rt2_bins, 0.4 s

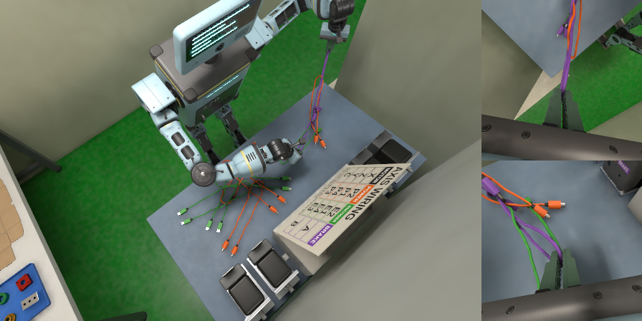R 502 138 86, 11 63 -77, 99 -17 0, 6. L 290 500 315, -3 4 -100, -82 -57 0, 5. Base. Camera 807 -381 1198, -37 23 -90, 64 76 -7

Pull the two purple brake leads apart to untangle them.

0 128 128 128 128 128 128 255 128 131 133 128 128 128 255 128 128 128
